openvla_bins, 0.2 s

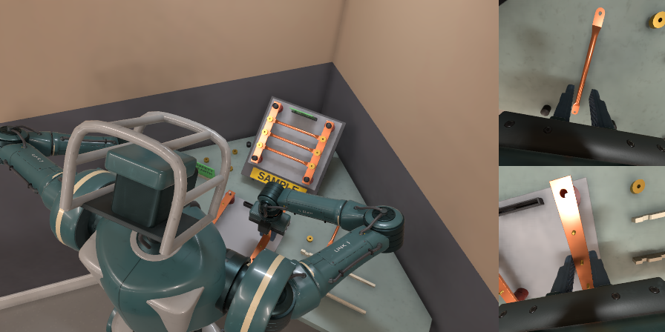R 56 208 1249, -2 62 79, 88 38 -27, 25. L -366 74 1378, -2 62 79, 93 30 -21, 26. Base. Camera 1178, 2 -62 -78

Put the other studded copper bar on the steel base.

129 131 129 128 128 128 1 128 128 128 128 128 128 60 128 128 128
